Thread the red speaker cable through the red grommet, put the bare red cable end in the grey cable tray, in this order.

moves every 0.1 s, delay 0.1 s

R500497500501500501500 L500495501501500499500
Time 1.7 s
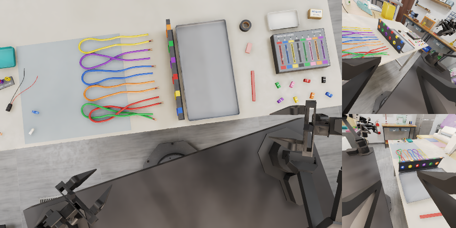C586 R570683254410541513499468595066 L447697216565543563573487433066

L502497504501501500500
L504501510500503502493
R499497500 L508508522499506505500
L512515534498509508495
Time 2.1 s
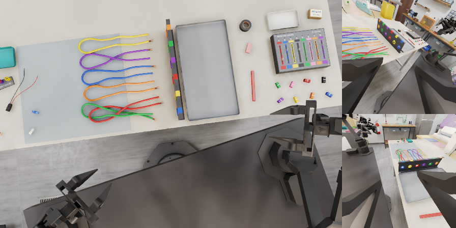C586 R570683254410540514500468595066 L448698218566545561571490430059

L515520546497512509500
L517524554495514510494
L517526559495516511500
L517527561495517513494
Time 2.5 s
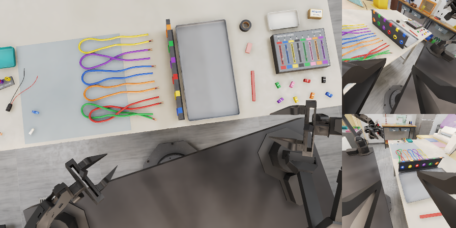C586 R570683254410540513500468595066 L453706231567555549560497420048

L517528562495518514500
L518527562495518514495
L518528562496518514500
L517528562497518515495
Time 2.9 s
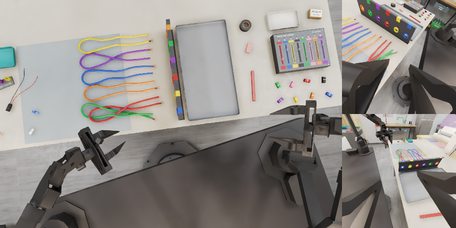C586 R570683254410540513500468595066 L459716249566568532544500410037

L517527560497517515500
L516526557496516514500
L514522549497513512500
L510516538498510509500
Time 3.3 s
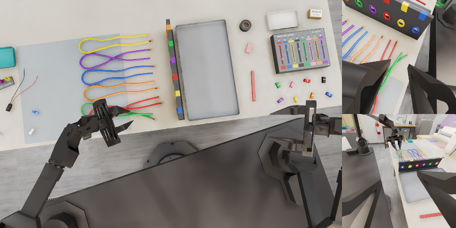C586 R570683254410540513500468595066 L464725266559579517527501404032

L507509526499507505500
L504501515500504502497
L502497508501502501497
hold
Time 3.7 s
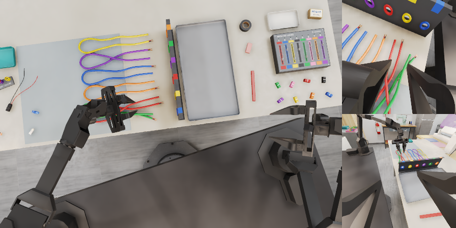C586 R570683254410540513500468595066 L466729272556582512521500402029

hold
hold
L501493503
L504497504502501499500
L508503504503502500497
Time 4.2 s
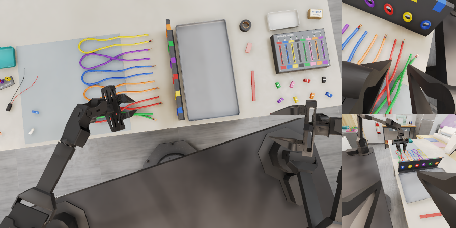C586 R570683254410540513500468595066 L465729272555583512521501402029

L512513504503504500500
L515520505503504501500
L516525505502505501500
L516524505502504501500
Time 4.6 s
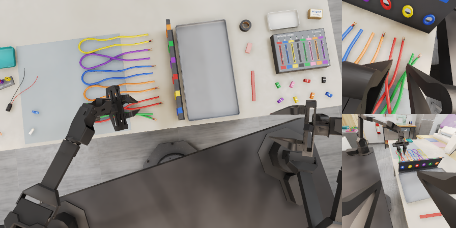C586 R570683254410540513500468595066 L468737273554584511517502401026

L516520505
L516515505
L514510505
L511506504
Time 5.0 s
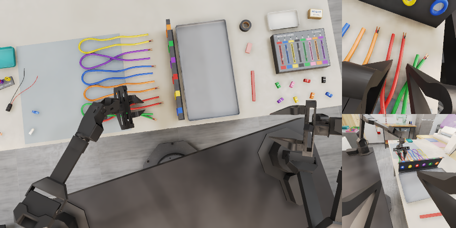C586 R570683254410540513500468595066 L472744273553584509515502401026

L508502503502500498500
L506499502501500498474
L504499501
L502500500
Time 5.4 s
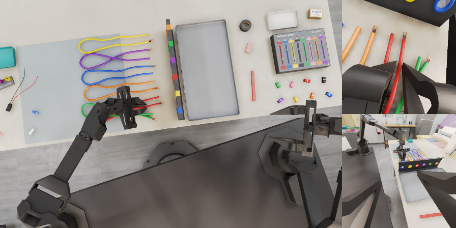C586 R570683254410540513500468595066 L473746274554584509515502401006

hold
L502500500500500500500
hold
hold
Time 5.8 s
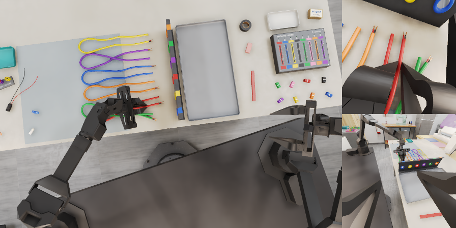C586 R570683254410540513500468595066 L473746274554584509515501401006

R494503504499500499500 L501491503501500500500
R488510510497500497494 L501483507502500499500
R477518519495500494500 L501474513504500499500
R467526528494499492496 L501467519508500499500
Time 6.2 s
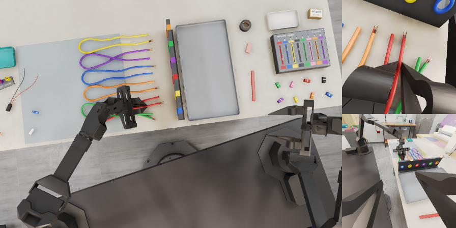C586 R567685256411543513499469595060 L473744274554584509515502401006

R458531535494499490500 L502465523514502500500
R452534539494499488495 L503466524520503500500
R449536541495499487500 L504464527526504500500
R448538542495498487496 L505459529530503499500
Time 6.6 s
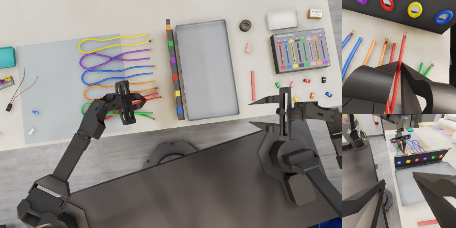C586 R555696267417554509496477597051 L473740281553583520512516402006

R447539542495498487500 L505457529531503499500
R446540542494499487495 L504458528532503500500
R446539542494499487500 L505465527531503500500
R447539542494499486495 L507474525528502501500
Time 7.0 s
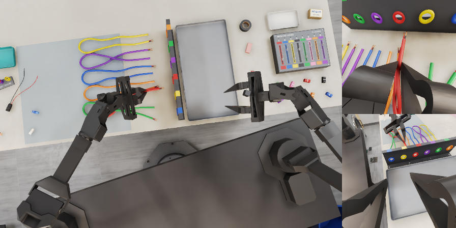C586 R539709279425566504492485599042 L474738289552576539508542410006

R447539541494499486500 L513480521521501500500
R447539539494498486496 L518485517514500499500
R448537538494498487500 L519491511
R451534536495498488500 L517494507
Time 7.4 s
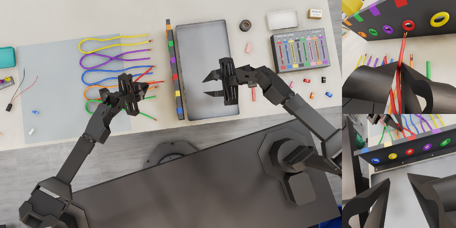C586 R524721291437577497489494599033 L478736295552569551507556417006

R460527530496499491500 L512492504503501499500
R470519523497499493500
R481510514
R489502508
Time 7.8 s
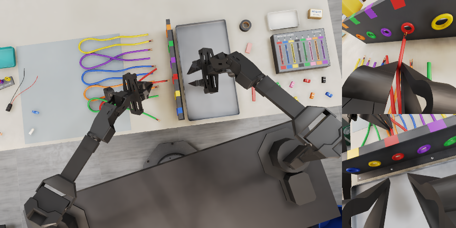C586 R514730299444583493488501599033 L480737295552569551506556418006

hold
hold
R495495502 L505489502
R492496503502500502500 L506489502
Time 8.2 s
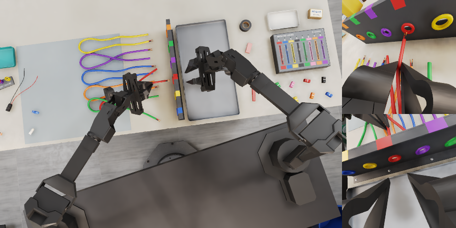C586 R513731300445583492488501599033 L480737295552569551506556418006

R489499503 L509489502
R485501503503500502500 L513489502
R482503503503500502500 L517489502
R480504502503500502500 L521490503
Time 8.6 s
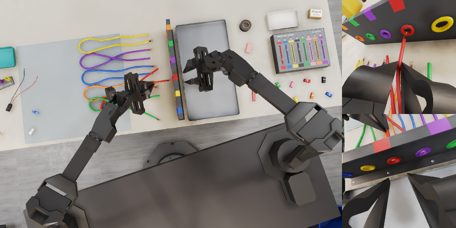C586 R511733300445583493487500599033 L482737295552569551506556418006

R480505503503500502500 L524489504
R481504503503500502500 L527489505
R484502503 L531489506
R487500503 L532489505
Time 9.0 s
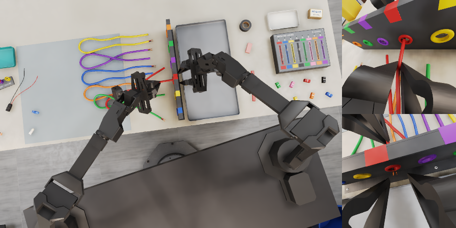C586 R506736300444583494487498599033 L489737296552569551506556418006

L529490504
L523490503
L515489502
hold
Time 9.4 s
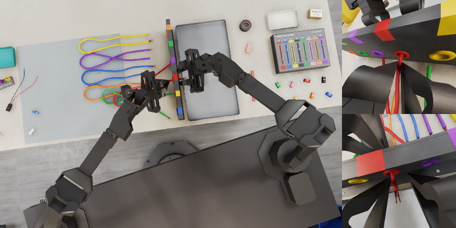C586 R505737300444583495487498599033 L496738297552569551506556418006

hold
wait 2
R497491499502500502500
R499488496502500502467 L504488501
R499483494503500503500
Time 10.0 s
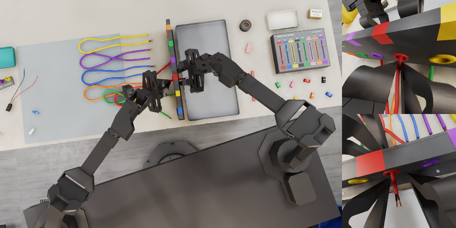C586 R505737300444583495487498599033 L496738297552569551506557418006

R500478492503500504500
R500474496
hold
hold
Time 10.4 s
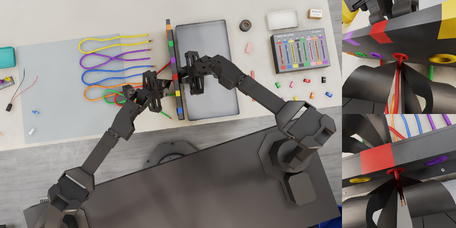C586 R505738298445583494487498599005 L496738297552569551506556418006

hold
hold
hold
L503486502502500498524
hold
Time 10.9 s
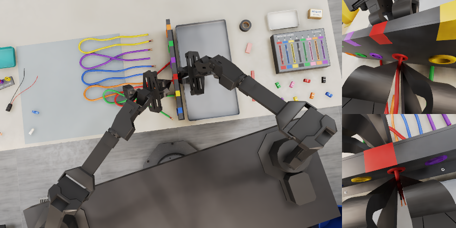C586 R505738298445583494487498599005 L496738297552569551506556418009

hold
hold
L502487501
L501484501
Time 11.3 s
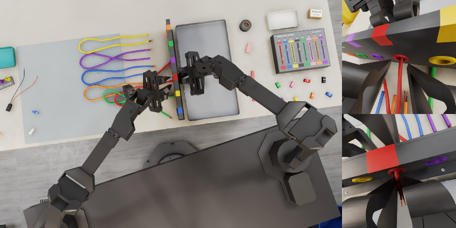C586 R505738298445583494487498599005 L497738297552569551506557418030

L497472501503500498500
L491453500505500497500
L482438498
L472426496505501496500
L462425492502503496500
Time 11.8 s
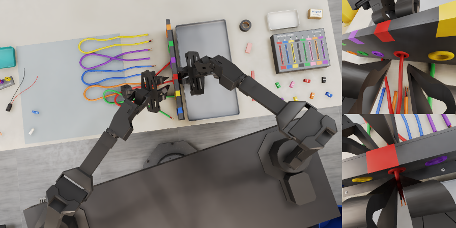C586 R505737298445583494487498599005 L493734296552569550505556417030

L452439488497505497500
L442456484492507499500
L435470481488509500500
L430478479485511500500
